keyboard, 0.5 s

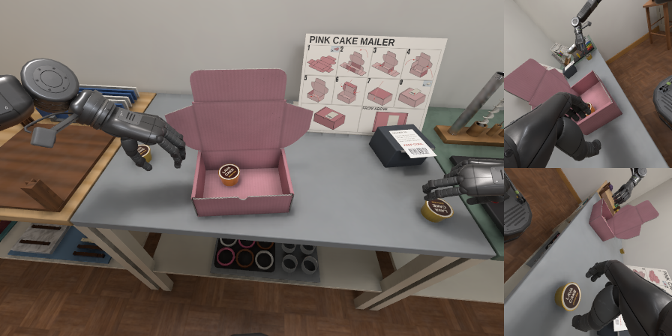R 459 427 294, 7 94 33, -98 0 21, 76, tips 15 1 124, 23 92 125, 6 92 126, -10 40 66, -22 39 59. L -197 368 341, 13 99 1, -99 13 -9, 52, tips 15 -13 124, 21 -80 125, 4 -81 125, -13 -81 121, -27 -83 109. Base. Head -3 39. Camera 1265, 1 75 67, 100 -1 0

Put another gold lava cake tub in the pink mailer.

R> d4 f48 s1 x17 thumb 0 9 0 index 0 -9 0 middle 0 -9 1
